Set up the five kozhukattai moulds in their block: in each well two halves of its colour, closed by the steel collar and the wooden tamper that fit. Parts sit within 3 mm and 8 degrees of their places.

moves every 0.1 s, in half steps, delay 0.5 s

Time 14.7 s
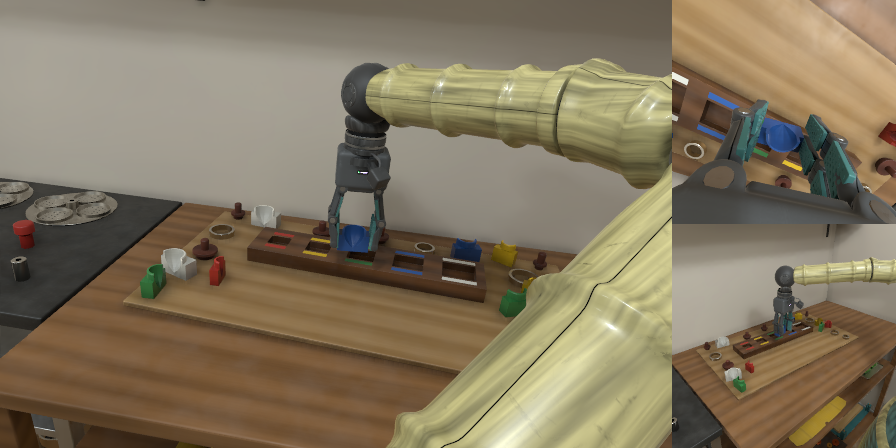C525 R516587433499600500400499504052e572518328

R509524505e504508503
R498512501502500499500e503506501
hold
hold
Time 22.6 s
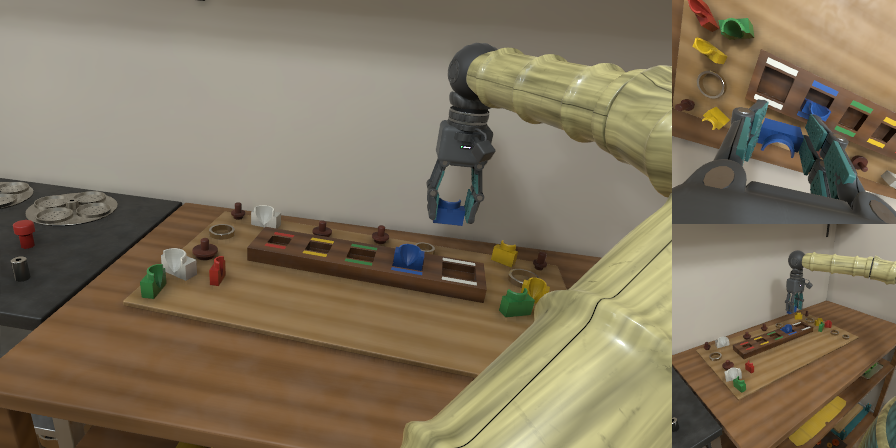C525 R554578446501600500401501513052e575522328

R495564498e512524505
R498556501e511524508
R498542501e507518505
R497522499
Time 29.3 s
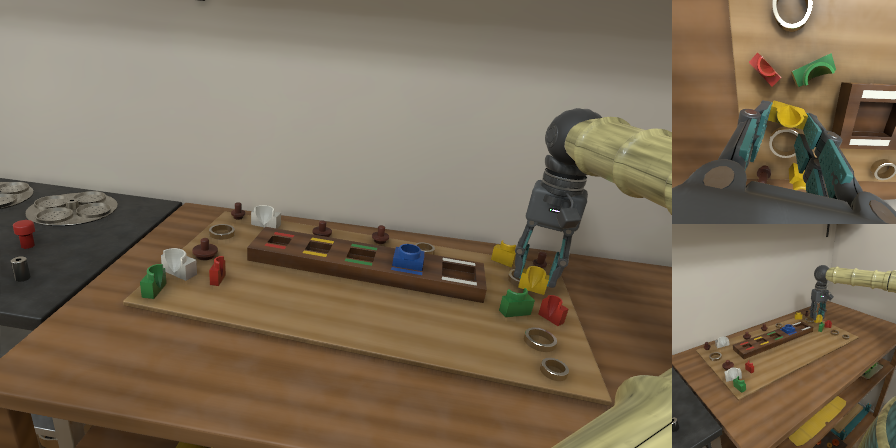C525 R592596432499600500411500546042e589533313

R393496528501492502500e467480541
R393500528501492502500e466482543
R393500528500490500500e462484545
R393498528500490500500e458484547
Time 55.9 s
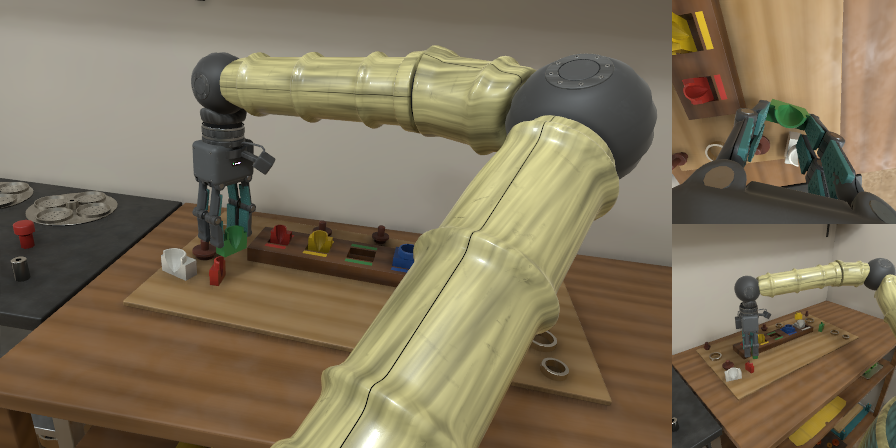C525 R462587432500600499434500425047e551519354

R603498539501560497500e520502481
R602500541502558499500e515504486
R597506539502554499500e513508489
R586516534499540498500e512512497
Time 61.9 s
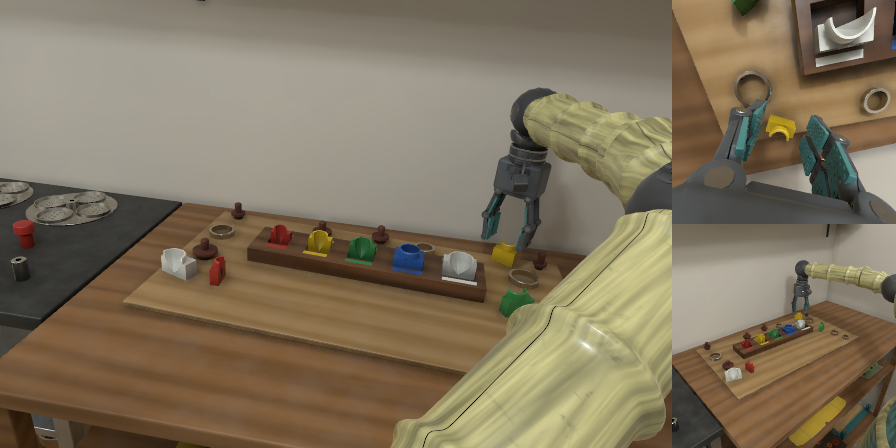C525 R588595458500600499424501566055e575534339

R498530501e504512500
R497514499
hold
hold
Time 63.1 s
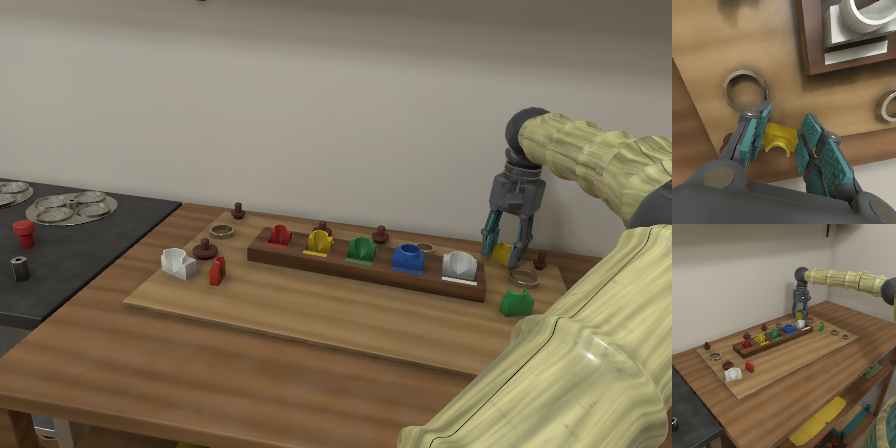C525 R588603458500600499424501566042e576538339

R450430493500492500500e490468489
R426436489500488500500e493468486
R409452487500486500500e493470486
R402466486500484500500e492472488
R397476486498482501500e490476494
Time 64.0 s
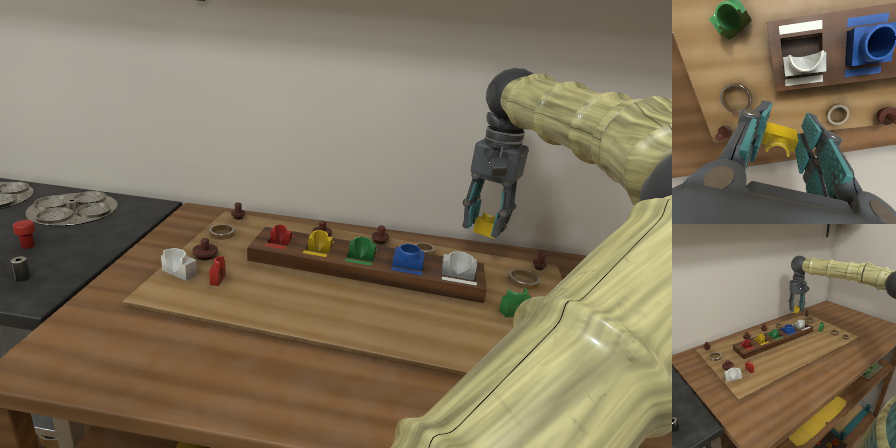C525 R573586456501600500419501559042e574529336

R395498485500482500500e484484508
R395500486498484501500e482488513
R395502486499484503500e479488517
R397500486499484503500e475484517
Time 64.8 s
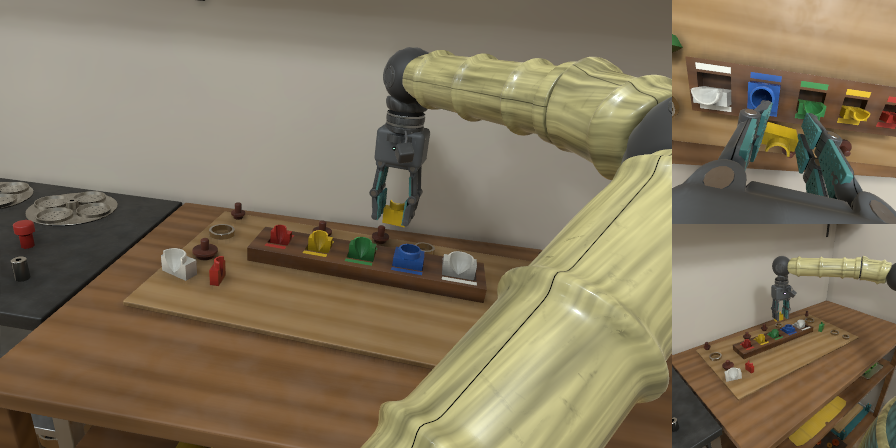C525 R528582450501600499407501536042e568520337

R462536494499498503500
R488552499
R501550502
R502534499e507516505
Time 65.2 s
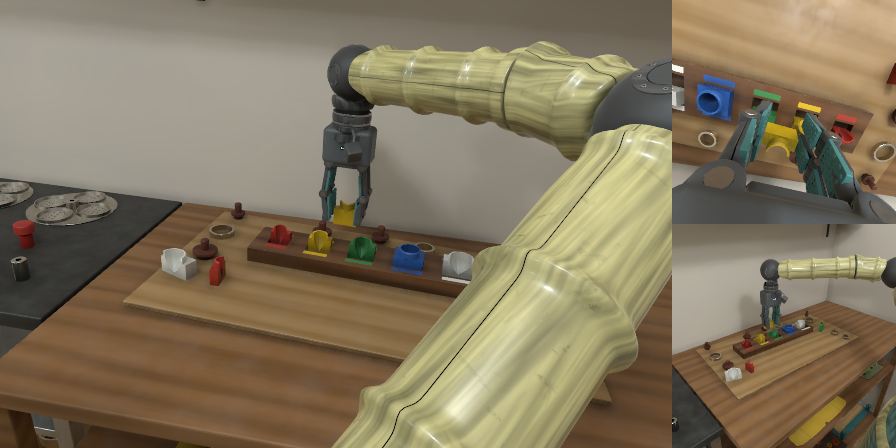C525 R506582447501600499403501525042e562516341

R499514498e505510502
Re503504501
hold
hold
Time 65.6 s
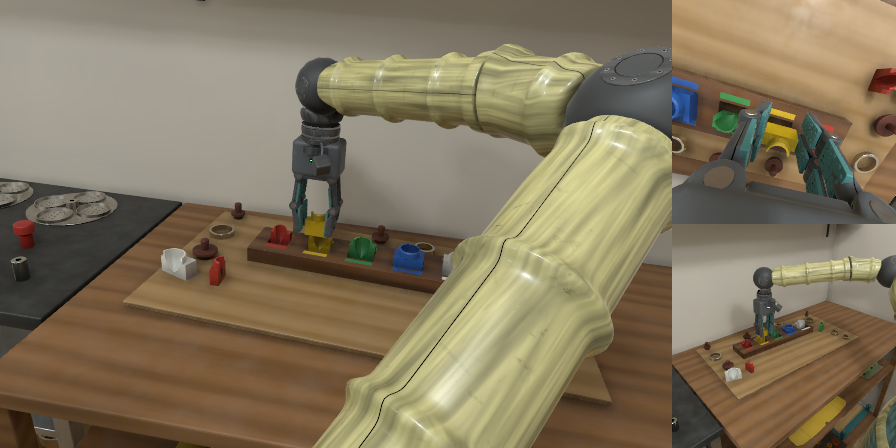C525 R496589445501600499403501523042e559517345

hold
hold
R500500500
hold
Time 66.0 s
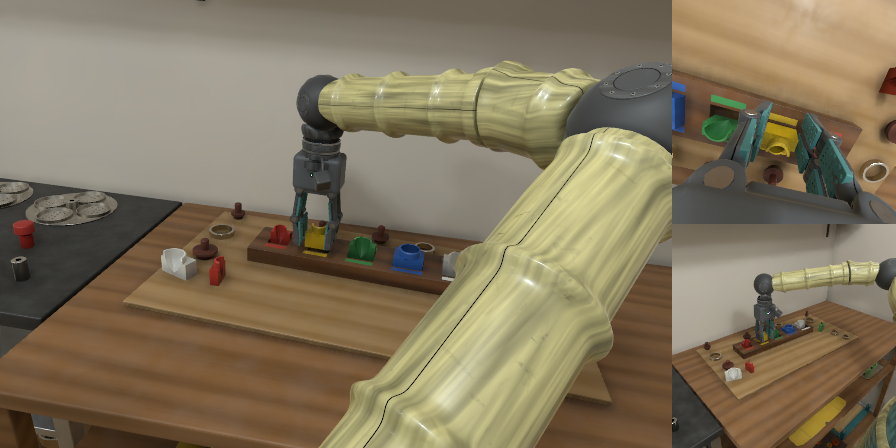C525 R497594445500600499403500523042e560519345

hold
R500500500
R501502502
R501504506499500498500
R500506504
R499506503
R500508500
R500510500
R498512501
R498512501
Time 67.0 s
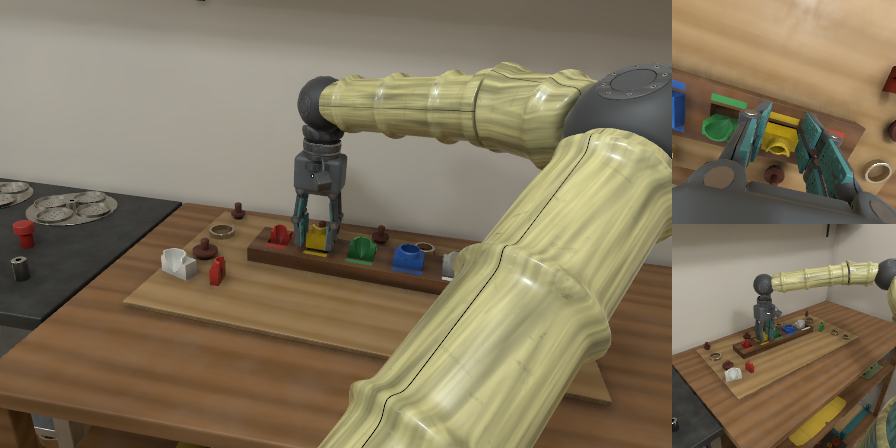C525 R497595446501600499403501523042e560519346

R499510498
R499510498
R500506500
hold
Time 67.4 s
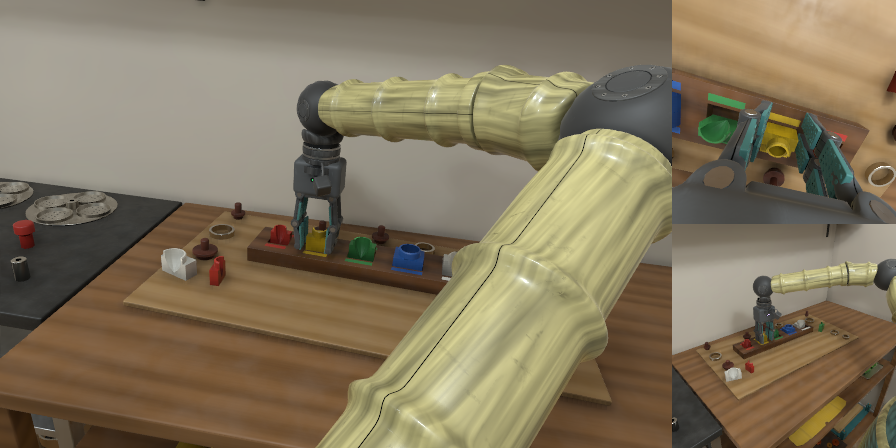C525 R497597446501600499403501523042e560520346

hold
R500502500500500500510
R500502500500500500508
hold
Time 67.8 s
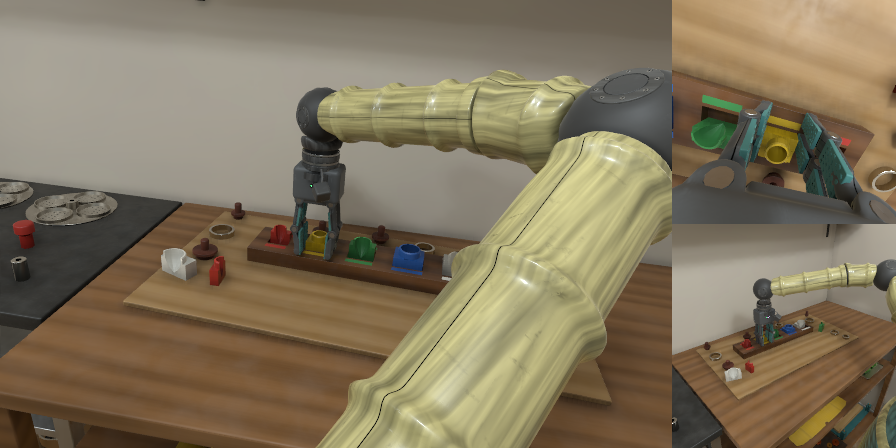C525 R497599446501600499403501523042e560520347

hold
hold
R498486501
R498468501e498494496
R497450499e496488493
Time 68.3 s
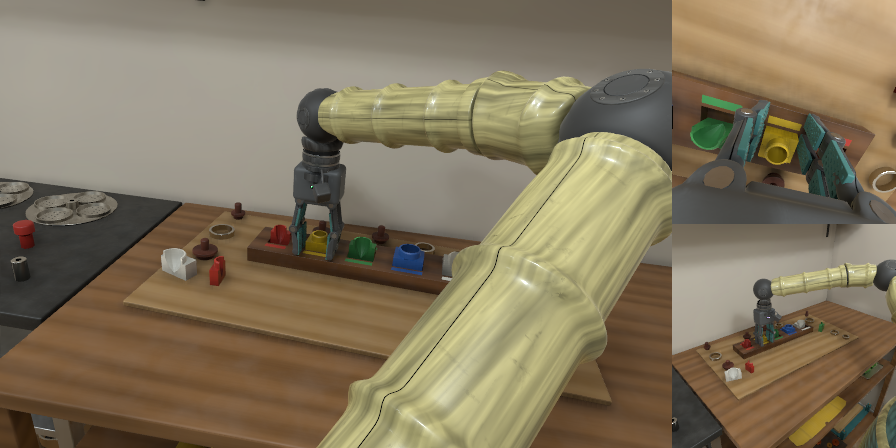C525 R497599446501600499403501523051e560520347

R496440497e493480490
R478448491500488500500e489482496
R455468484500472500500e487488504
R444490481499458498500e486496511
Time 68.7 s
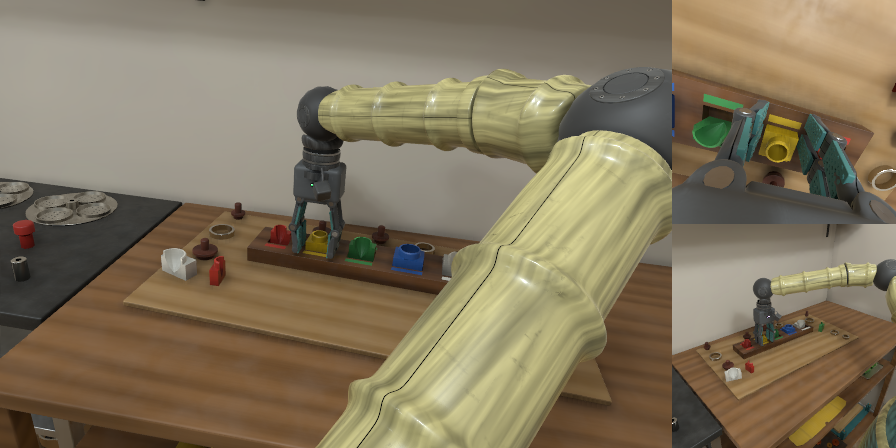C525 R497597446501600499403501523050e560520347

R444496481500446500500e489504514
R447500482498440501500e492508515
R447500482498440501500e493510517
R445502482500440500500e493512517
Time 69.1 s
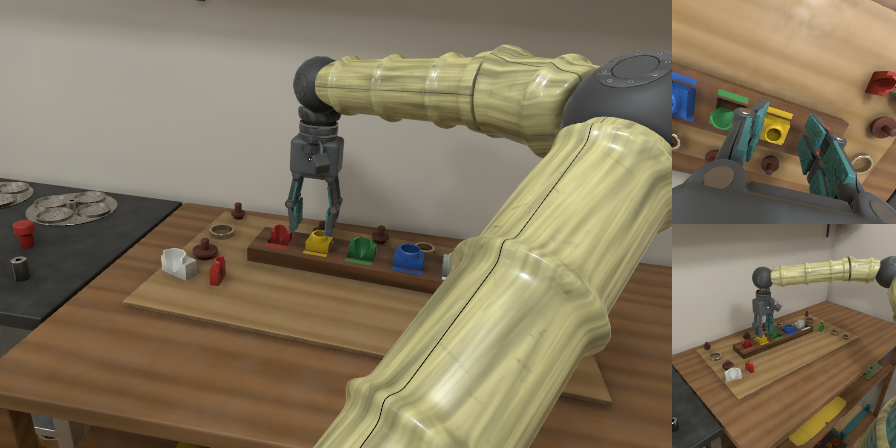C525 R494586445501600499401501517050e559517345

R447500482501440502500e493512517
R448498481499440503500e491510518
R448502481498440501500e489510519
R447506482500440500500e487512520
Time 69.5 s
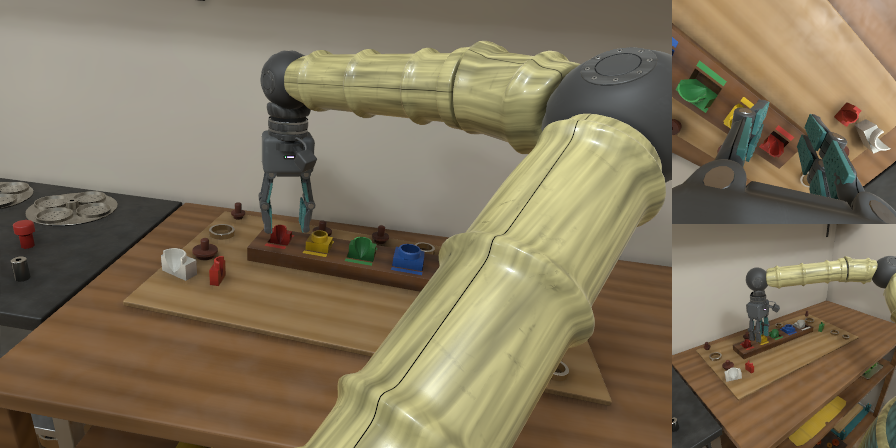C525 R482586441502600499403501476050e556517348

R447506482501440502500e487514520
R448508481499440503500e486514522
R449512483498442501500e485516525
R453518485501448502500e487518524
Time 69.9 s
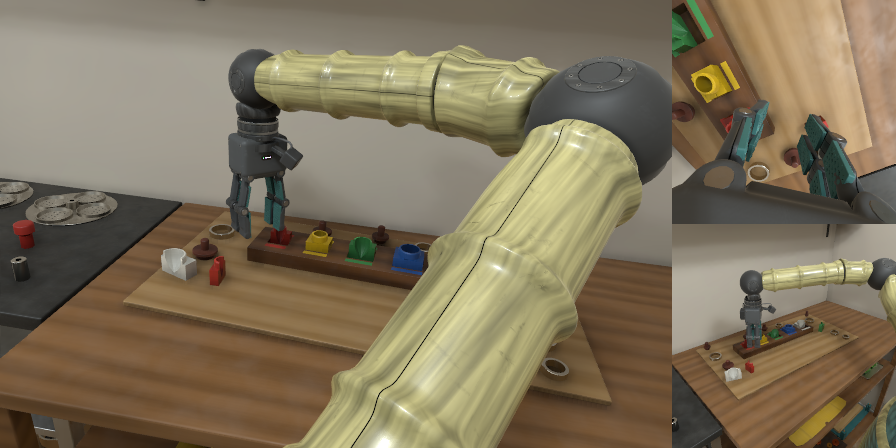C525 R471586437501600499423500436050e554519352

R458526487501456502500e490520520
R471528490501470502500
R484526494500484500500
R494518496
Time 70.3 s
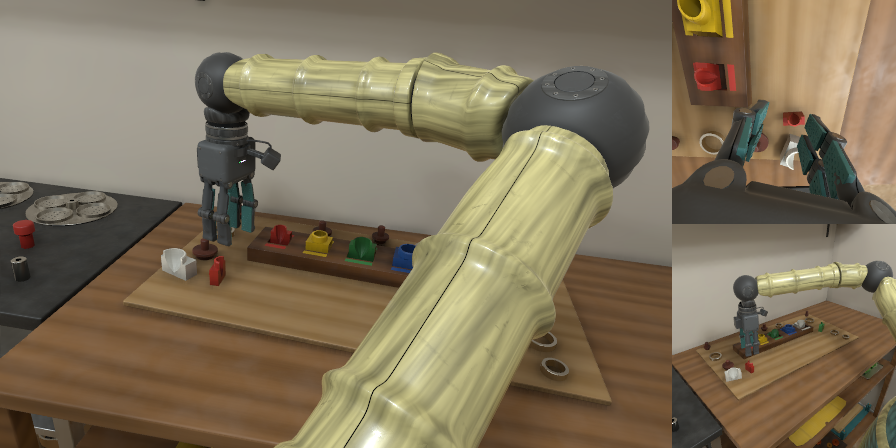C525 R459587433501600499459500409050e551522356

hold
hold
hold
R500518500
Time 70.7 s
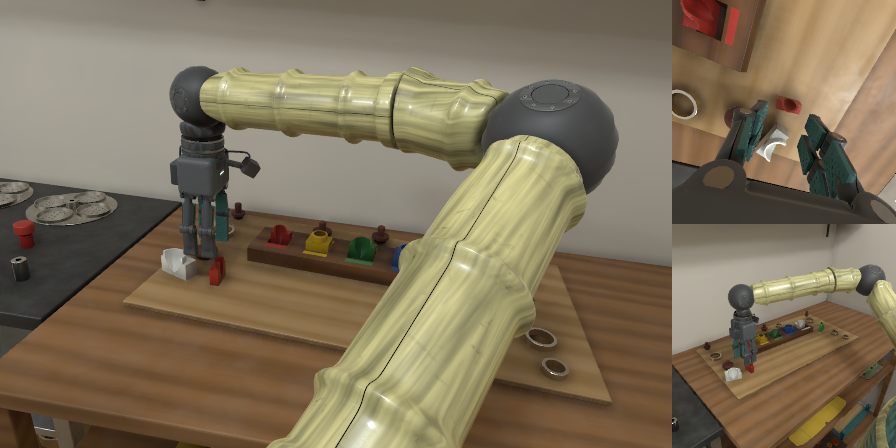C525 R451593431500600500487500401050e548525361

R500536500
R500538500e504520509
R500528500500500500481
R500516500
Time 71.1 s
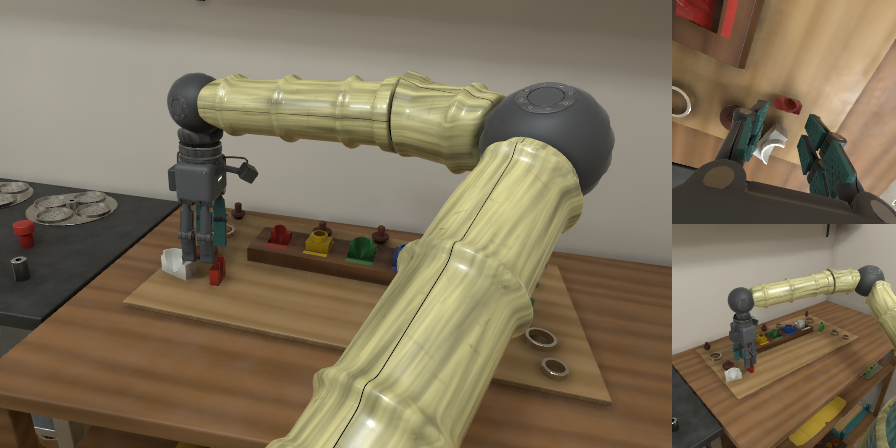C525 R451595430501600500488500401050e548526361

R498506501
hold
R498498501
R501482502500496500493
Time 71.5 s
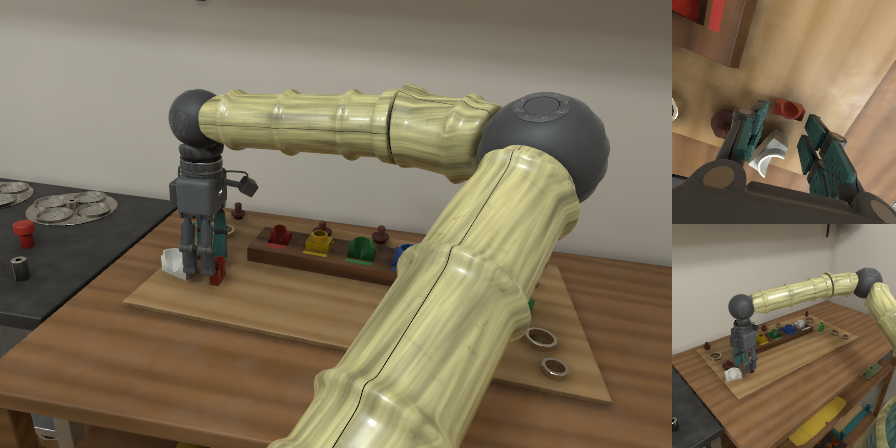C525 R451601430501600500488500401050e549528363

R504462503500486500504
R513454509500466500500e510500493
R523458515500448500500e515512495
R534468524498438501500e517518498
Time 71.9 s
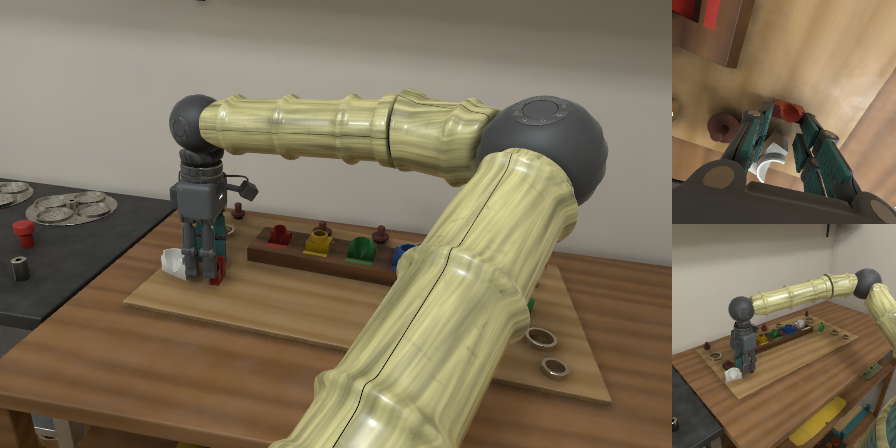C525 R451602430501600499488500401037e549529363

R537476526500434500500e517520498
R539486530500434500500e517522498
R542492531500434500500e517524498
R542496531500434500500e516528501
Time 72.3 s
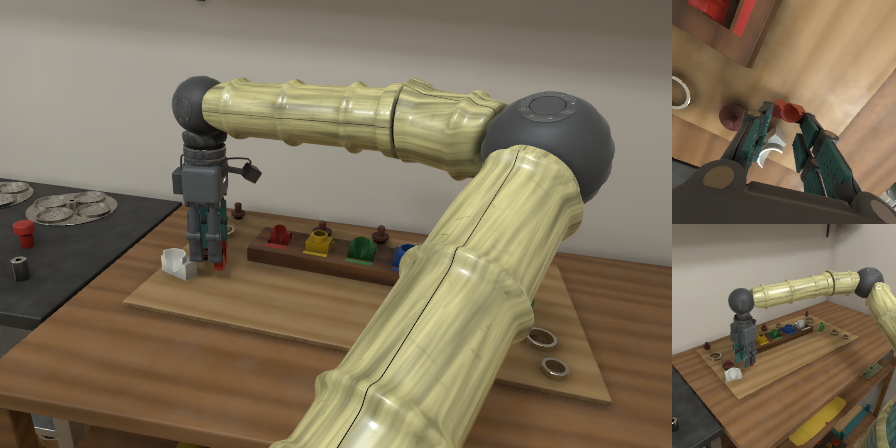C525 R453595432501600500506500400037e549528362

R541498529502434499500e516528501
R541500529502434499500e515524499
R542500531500436500500e513522500
R542504531500442500500e512524501
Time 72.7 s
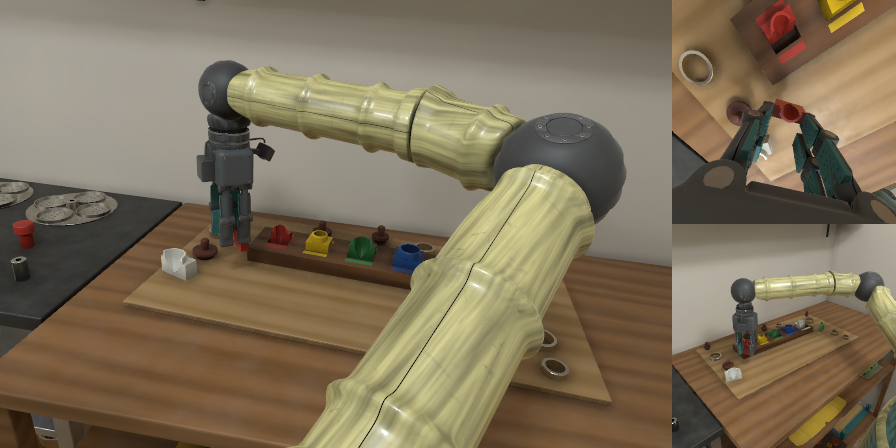C525 R462590438500600499552499415037e553533361

R538510528500452500500e513522498
R527516518502470499500e509518500
R511520508
R501516502
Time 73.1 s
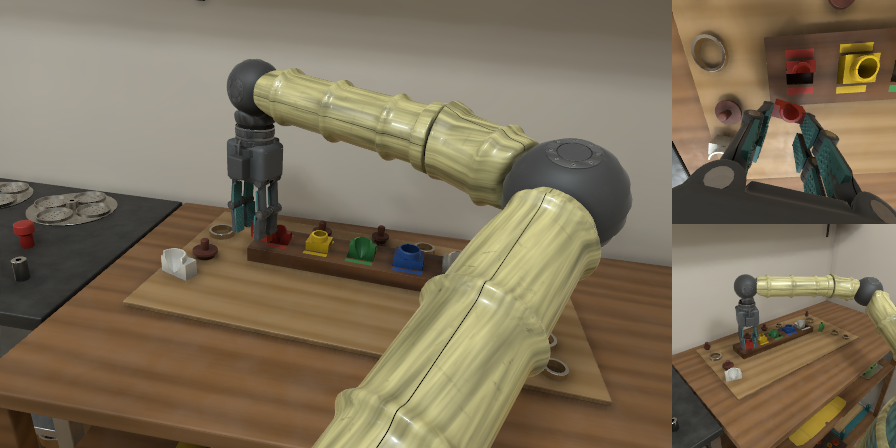C525 R471590444500600499587499450037e556538362

R500506500500500500500
hold
hold
R498498501
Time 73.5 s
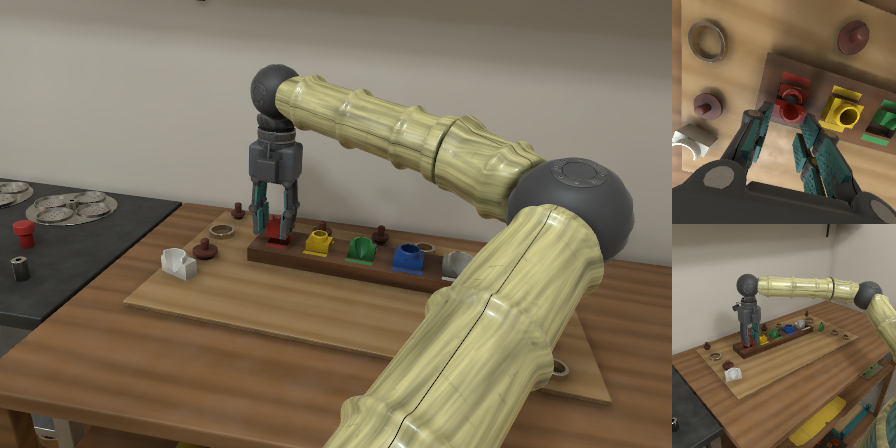C525 R478593449500600500597500477037e559543362

R500500504
R501502506
R501504506
R501506502
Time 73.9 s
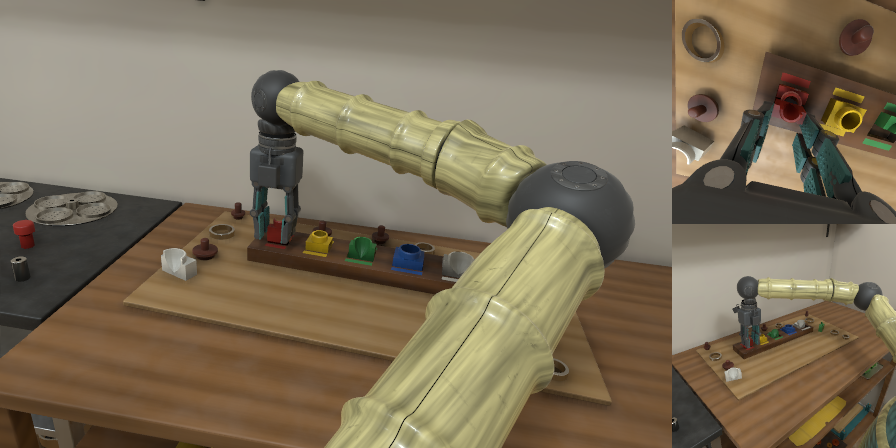C525 R478594450500600500597500477037e559544362

R500508500
R500510500
R500512500
R500512500
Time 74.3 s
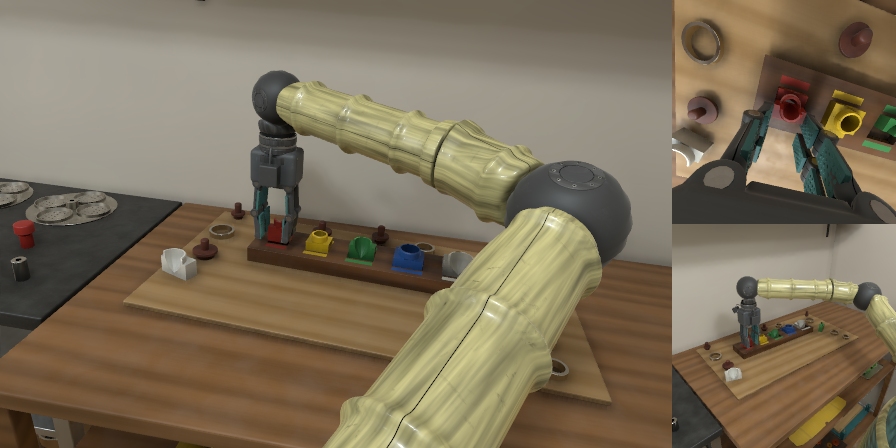C525 R478595451500600500597499477037e559544362

R500510500
R499510498
R499508498
hold
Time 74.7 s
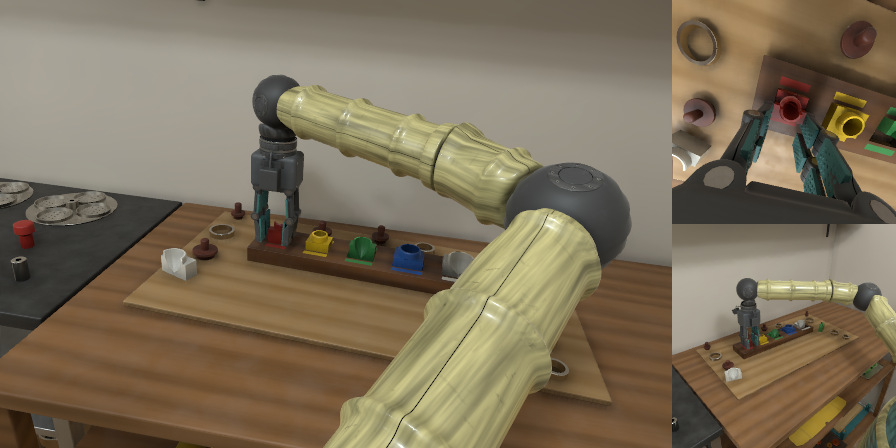C525 R478596451500600500597499477037e559545362

hold
R500502500500500500510
R500502500500500500508
hold
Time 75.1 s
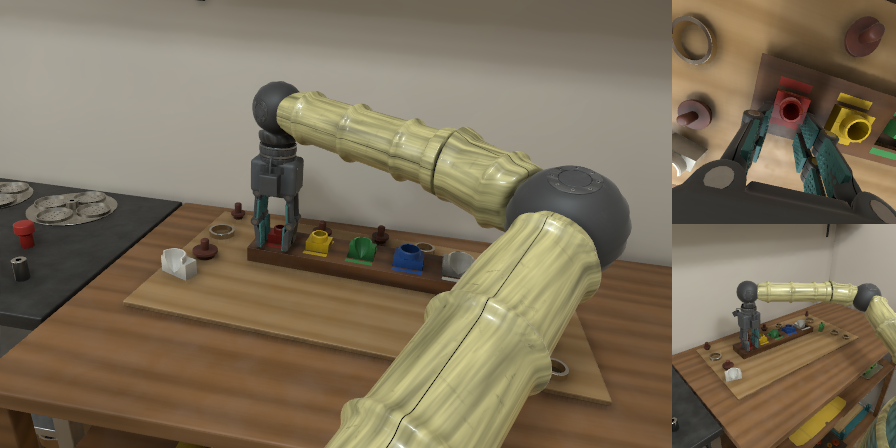C525 R478599451500600500597499477037e559545362

R498498501
R498492501
R498478501e496496502
R497462499e496490500
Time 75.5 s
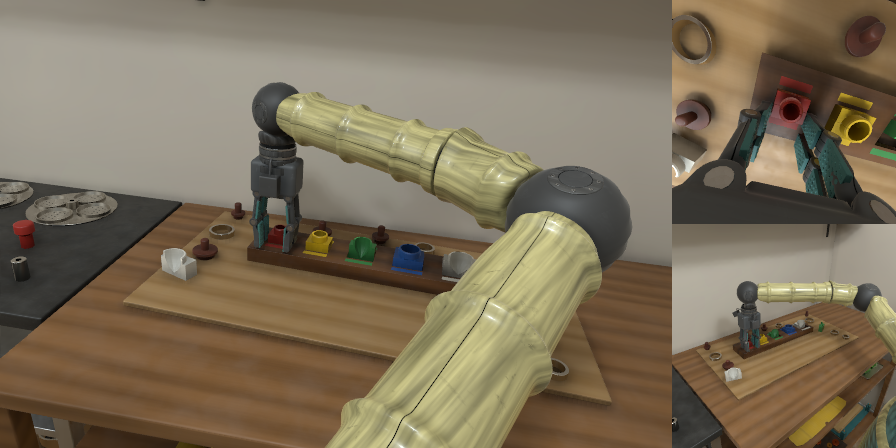C525 R478599451501600500597499477048e559545362

R494450496e491480500
R480450492500502500525e487474500
R451466482500510500500e476476510
R425486474500516500500e469480518
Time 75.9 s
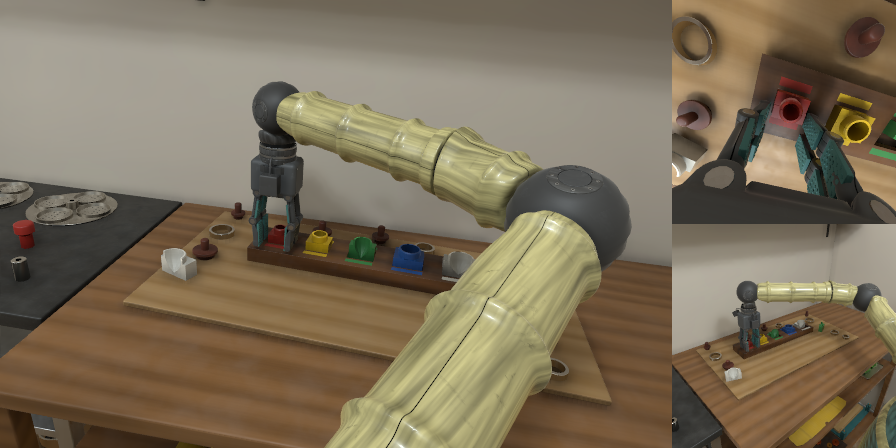C525 R478598451501600500597499477045e559545362

R409496469500520500500e462482523
R405500464498524501500e458480523
R405506464498524501500e454480525
R409512469500522500500e454484525
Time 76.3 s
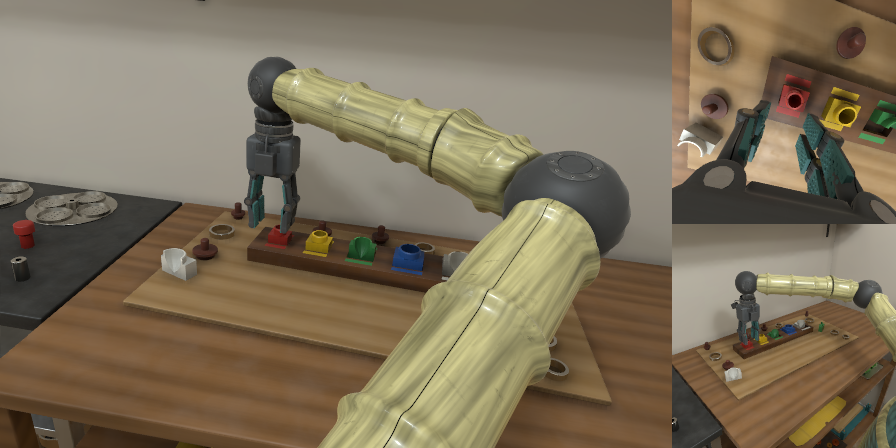C525 R475588449500600500597500476052e557542362

R425520474500520500500e462492523
R443526479498514501500e473500518
R468526489498508501500e486506511
R487522495
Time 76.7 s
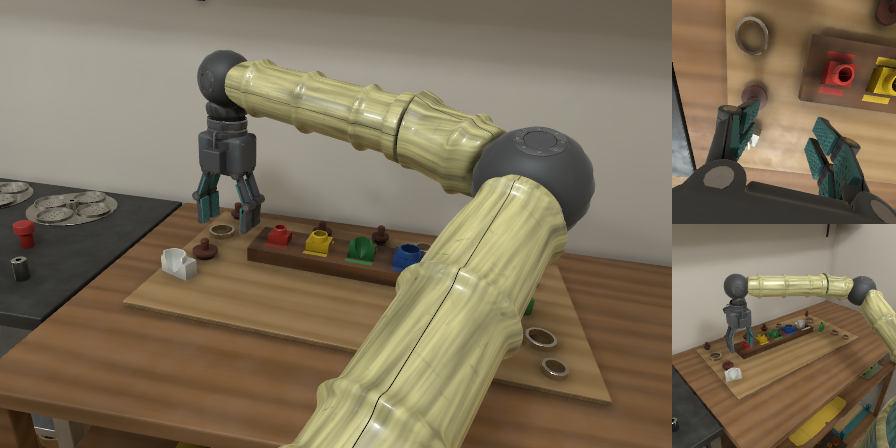C525 R456588443500600500592499460070e550537366

hold
R499504498
hold
R500500500
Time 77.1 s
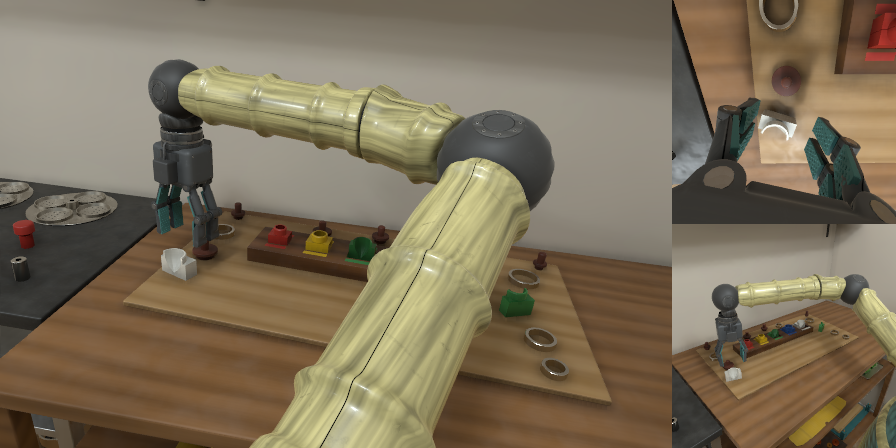C525 R441592437501600499586499449070e541535371

R500504500
R500522500
R500536500
R500538500
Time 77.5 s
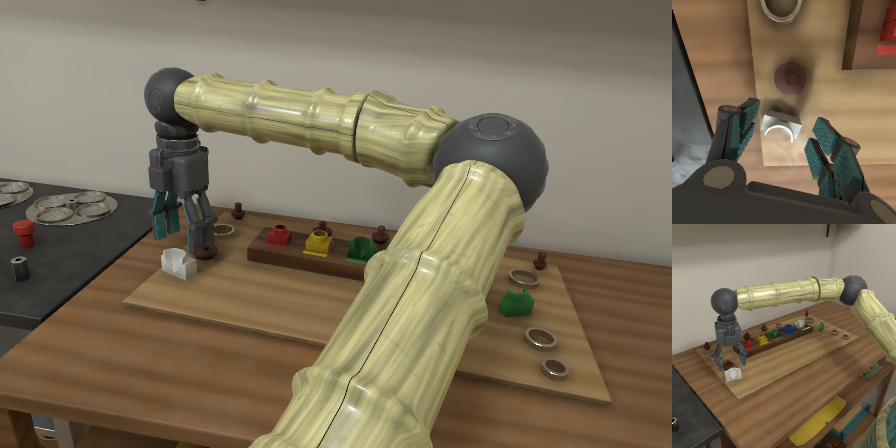C525 R440595437501600499586499449070e540536372

R498528501503500501481e504516505
R498512501e504512503
R500502500500500500500
hold
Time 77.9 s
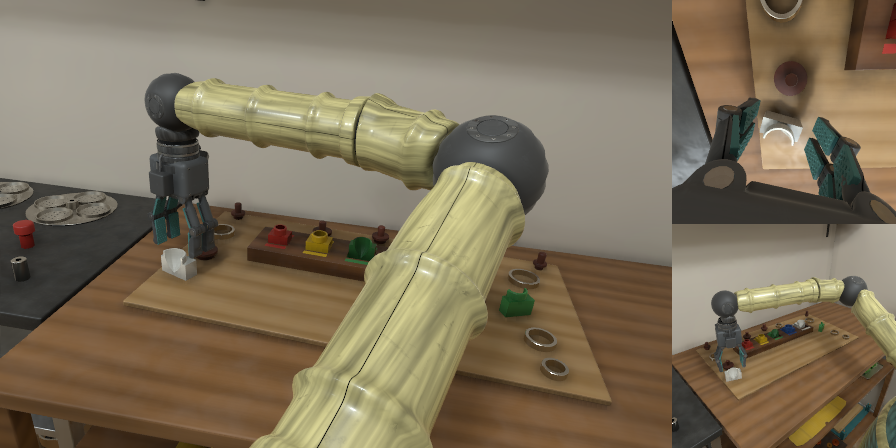C525 R440598437501600499586499449070e541536372

R499494498
R502478499500500500494
R513458500500506500500
R539440499500518500500e526474472
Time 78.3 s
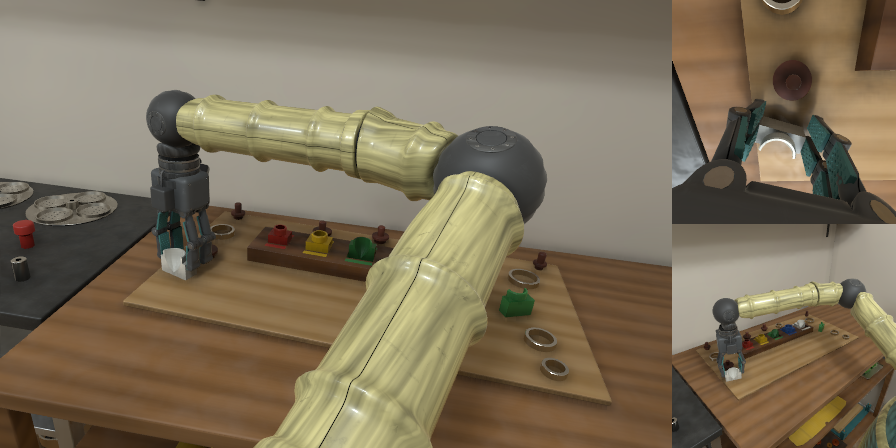C525 R440603437500600500586500449057e541539373

R566438494500534500500e542474459
R581452494500550500500e551478453
R585470496499560498500e551484453
R585482496499562498500
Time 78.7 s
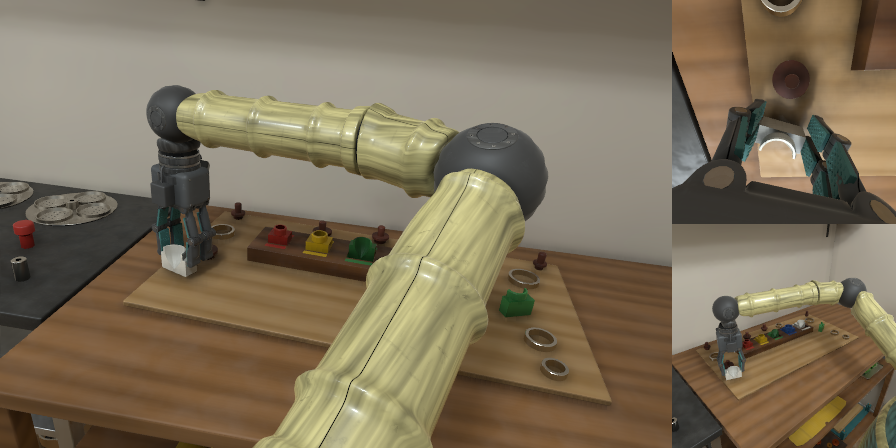C525 R441600437500600499586499448057e541538373

R585488496499564498500
R584492495500564500500e546492453
R584494495500564500500e546496453
R585498496499562498500e543496452
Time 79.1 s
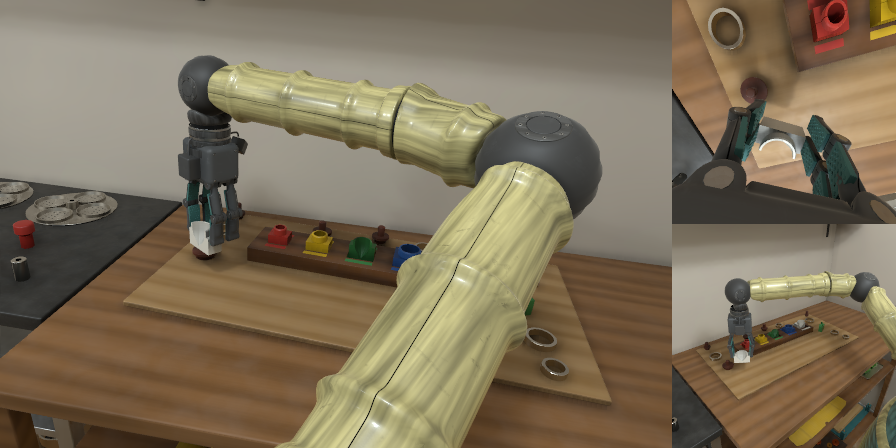C525 R455588436500600500567500425057e549533365

R585498496499564498500e538496455
R584498495499564498500e538498455
R584498495499564498500e537500453
R585498496500564500500e534500455
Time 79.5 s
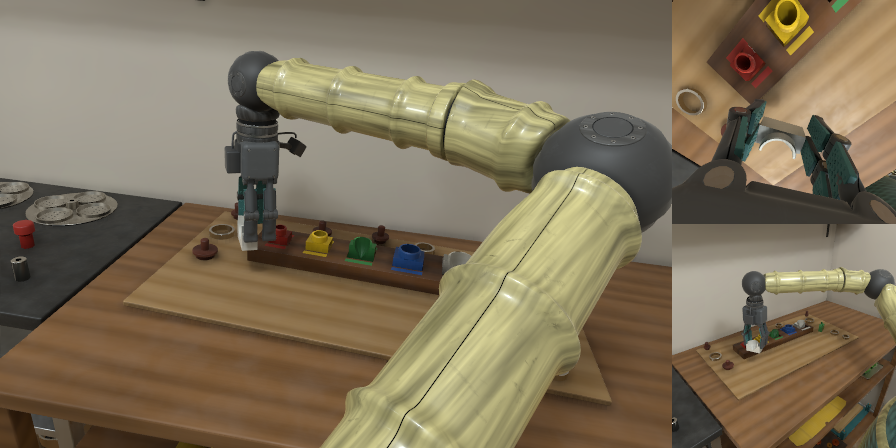C525 R474586435500600500524500403057e560530354

R585500496500564500500e534502455
R584498495499564498500e531500458
R584500495499564498500e527502460
R585500496501564497500e526502458
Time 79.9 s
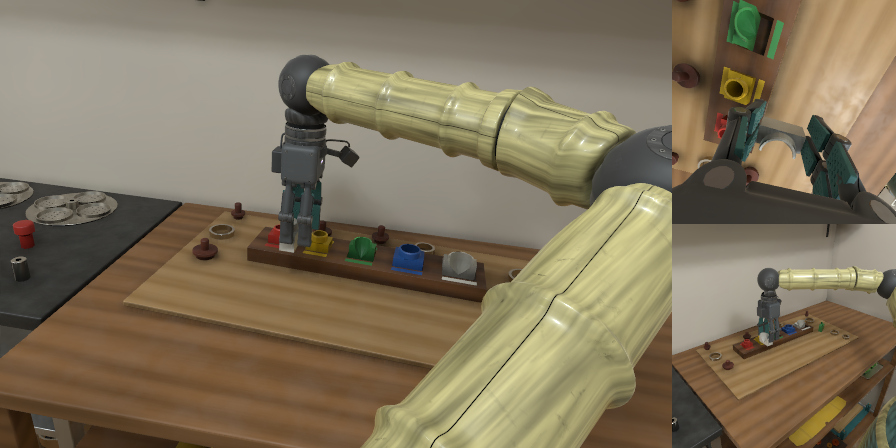C525 R492586434500600499476499403057e569530344

R585498496501564497500e525504461
R584498495500564500500e523504464
R584498495500564500500e522504463
R584498495499562498500e519504466
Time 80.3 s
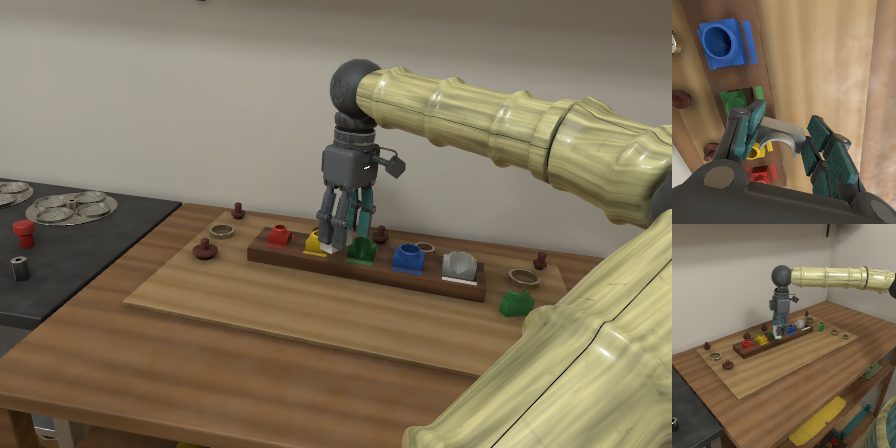C525 R511586433500600499434499425057e576530334

R585500496499562498500e518506469
R589504496499560498500e520510468
R593508495502552499500e520514468
R581522496502534499500e519518475
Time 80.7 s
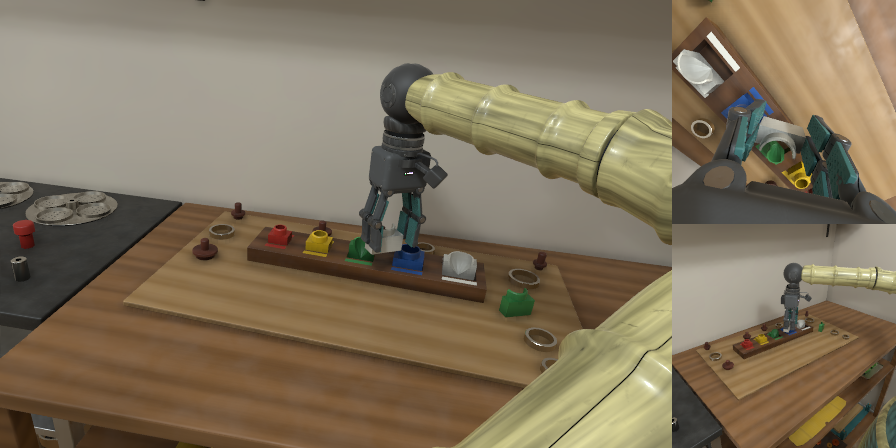C525 R530586432500600499406499465057e582531325

R559532498499518498500e514520484
R529534499499508498500
R506526499
R497510499
